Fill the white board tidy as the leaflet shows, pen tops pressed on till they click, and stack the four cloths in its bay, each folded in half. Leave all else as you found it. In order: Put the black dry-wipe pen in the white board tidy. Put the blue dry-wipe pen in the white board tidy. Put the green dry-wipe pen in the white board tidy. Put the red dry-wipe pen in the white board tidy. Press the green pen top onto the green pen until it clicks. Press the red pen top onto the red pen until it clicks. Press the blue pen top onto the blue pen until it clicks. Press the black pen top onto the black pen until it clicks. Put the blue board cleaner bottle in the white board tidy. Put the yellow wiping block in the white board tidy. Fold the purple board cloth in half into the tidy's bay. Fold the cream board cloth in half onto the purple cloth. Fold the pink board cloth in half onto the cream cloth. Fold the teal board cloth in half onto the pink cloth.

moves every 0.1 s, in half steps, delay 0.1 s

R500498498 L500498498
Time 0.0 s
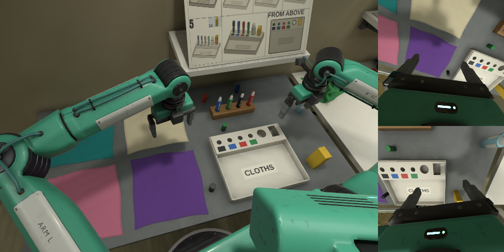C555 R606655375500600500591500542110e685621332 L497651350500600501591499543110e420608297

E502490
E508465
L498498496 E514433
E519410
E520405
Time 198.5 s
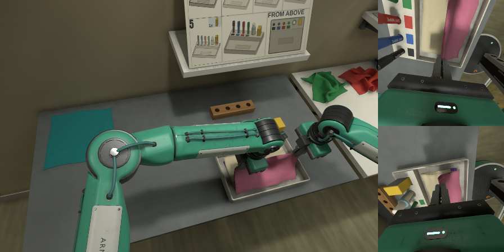C555 R608676344498600508526508404003e681627281 L557675330497600508525508404003e469607300

R492518523508500502500 L492520523508500502500
R491520524510500503500 L492522523510500503500
R492522521510500503500e496496505 L492524521510500501500
R494524521510500503500 L492524521510500501500
R492524521510500503500 L492524521510500503500
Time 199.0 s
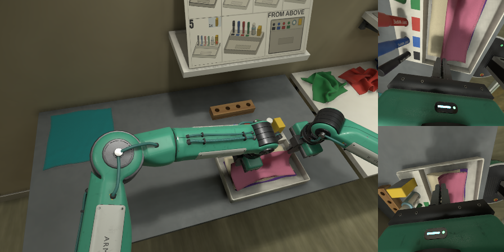C555 R606681350496599514526515404003e680627283 L555681336496599514525515404003e470609300

R493524519510500503500 L492524521510500503500
R495524519510500503500 L493526519510500503500e508510502
R493526517508500502500 L493526517508500502500e512506501
R494526515508500502500 L494526515508500502500e508512502
R495520511508500502500 L495520511506500502500e508512502
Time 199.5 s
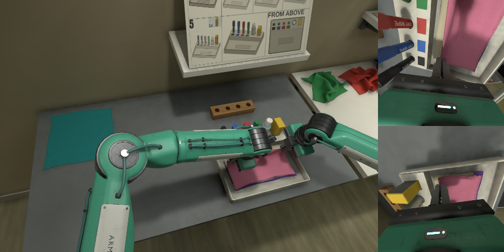C555 R604690356494597522525523406003e679628285 L553689342493597523525524406003e471612301

R496512505 L496514505504500501500
R500506500 L498506499
L499500498
R499498498
hold
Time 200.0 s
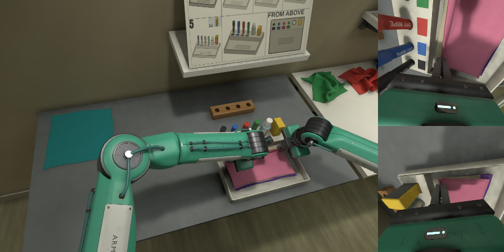C555 R604693358493597525525526407003e679629285 L553692344493597525525526407003e472612301

R499496498501500498515 L499498498500500500515
L499496498
R499494498 L499494498
R499494498 L499494498
R499494498
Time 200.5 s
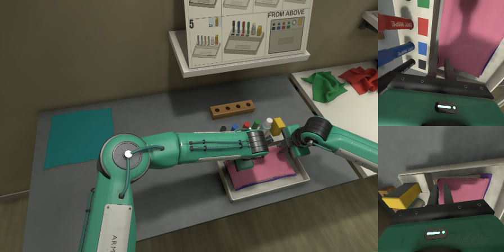C555 R604692358494597525525526407018e679629285 L553692344493597525525526407018e472612301

hold
hold
hold
R499488498 L499488498
R499480498499500502503 L499480498501498498503
R499470496498502501500 L499472496499498498500
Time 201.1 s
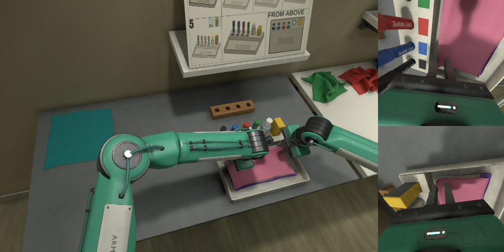C555 R604691358494597525525526407018e679629285 L553691344493597525525526407018e472612301

R502464494494502498500 L500466492495500496500
R501458488488500497500 L502458486488500497500
R503454482483500495503 L503454482485500496503
R502462484485500496500 L502462484485500496500
R501474488490500497500 L501476488490500497500
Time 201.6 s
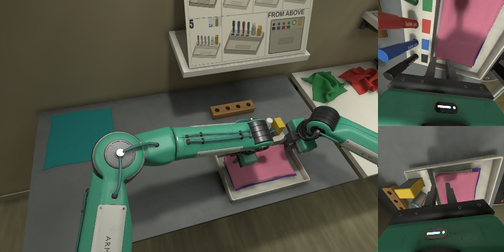C555 R605681355496599515525516404024e678626286 L554680341496599516526516405024e469609300

R500486492 L500488492
L499494496498500499500
hold
R498498499
R494498498 L495498496
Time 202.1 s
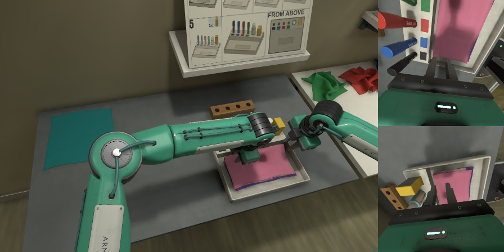C555 R605678354496599512525513404024e678626286 L554678340497599512526512404024e469609300

R476498491498500499500 L476498491e482494499
R451498484497500497503 L452498486498500499503e455492496
R425498479497498497500 L425498479e430492491
R408498474496498499500e455478558 L406500473496500499500e411494485
R402496470496500499500e447474562 L400498472494500498500e405498482
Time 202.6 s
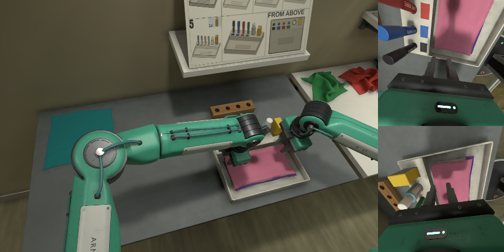C555 R592679351497599510526510404027e670622297 L541678337497599511526511404027e453607298

R402496470496500499503e440476564 L400496472494500498504e407498476
R402498470496500499500e434480564 L400498470e409500470
R402498472496500499500e428482565 L400498472496500501500e410500464
R399498474496500499500e422484563 L401498474494500500500e415504463
R400500478496500499504e417486560 L400498478496500499503e414506457
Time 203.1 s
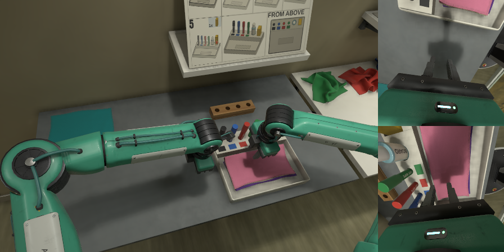C555 R565678344499600506526506404030e652616315 L514678330499600507526507404031e427606289

R399502482496500501500e411488556 L399502484496500499500e419510454
R399502488496500501500 L399504490e428512455
R399504496 L399506496496502501500e432516454
R400508501 L399506503e438516453
R400510507498500499500 L400508509e443516453
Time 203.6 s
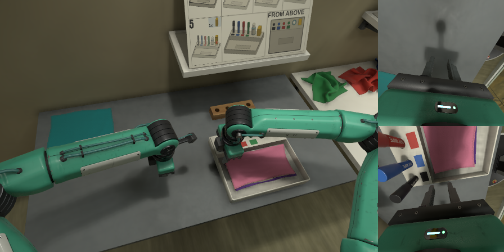C555 R539679341500600503526503403034e631614326 L488679328499600504525504403034e410608278

R401510512498500499503 L401510513500500500503e448516454
R401510513 L400510515498502499500e456518458
R401510513501502502503 L402510516e459518459
R403510514 L404510516e463518461
R404510516500502500500 L402510516e472514467
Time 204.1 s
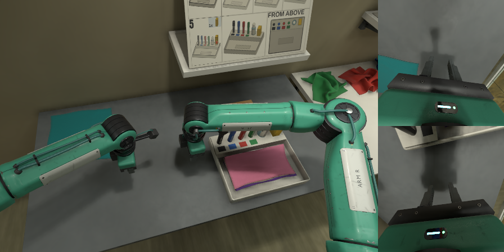C555 R511683345500600501525501403039e603615334 L460682332500600502524502403037e395613265

R404510516 L402510516499502502500
R402510516 L404510516498502499503
R402510516 L404510516
R404512516499502502503 L403508518
R406510517 L403508518e490508485
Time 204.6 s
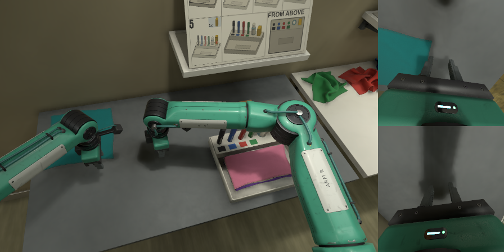C555 R481687350501600500524500403039e569620333 L429686338501600501523501403040e386618254

R406510517 L404508516499502502500
R404510516 L404508516
R406510515 L408510518
R428508513500502500500 L428508513
R454504510 L452504507e504502509
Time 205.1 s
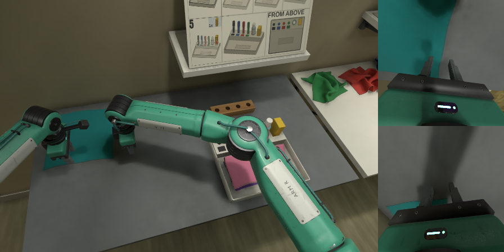C555 R456690354501600499523499403042e544626324 L405689343500600501522500403040e384621252

R479500507 L478498504e504498507
L498494501500502500500
hold
L502498499
hold
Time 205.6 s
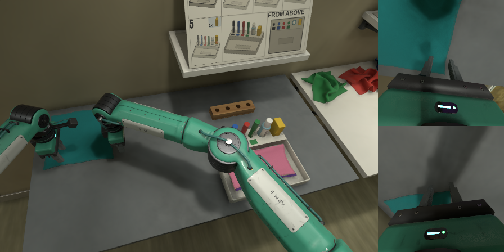C555 R449691356501600499522499403042e534629318 L398689345501600500522500402040e384621252

hold
R507496498 L504498499
R509498498 L506496500
hold
hold
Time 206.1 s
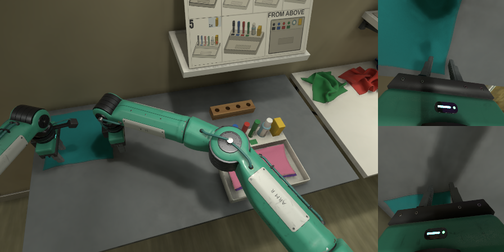C555 R450691356501600499522499403042e535628319 L398689345501600500522500402040e385621252

L503498497
hold
B503501500
B511506500
B523512500
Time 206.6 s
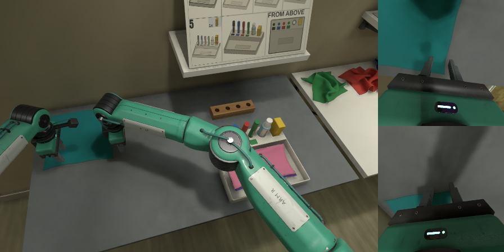C555 R449690356501600500522499403042e535628319 L398689345500600501522500402040e384621253

L497504503 B534516500
B541519500
B541520500
B537518500
B529514500
